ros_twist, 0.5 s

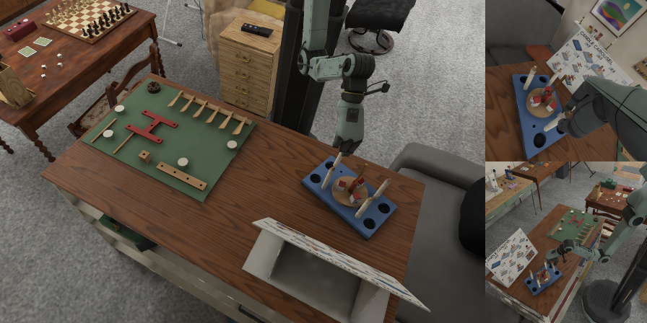R 531 281 1049, 0 -1 -100, 97 26 -1, 2, tips 19 41 148, 21 71 151, 8 54 76, -13 52 67. Base. Camera 1226 194 1851, -53 -20 -82, -38 92 2

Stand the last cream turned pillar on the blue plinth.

twist: {linear: {x: -0.021, y: 0.049, z: -0.031}, angular: {x: 0.00, y: 0.00, z: -0.01}}
gripper: {position: 0.000}
thumb: {thumb_x: 0.000, thumb_y: 0.000, thumb_z: 0.000}
index: {index_x: 0.000, index_y: 0.000, index_z: 0.000}
middle: {middle_x: 0.000, middle_y: 0.000, middle_z: 0.000}
ring: {ring_x: 0.000, ring_y: 0.000, ring_z: 0.000}
cmd_vel: {linear: {x: 0.000, y: 0.000}, angular: {z: 0.000}}
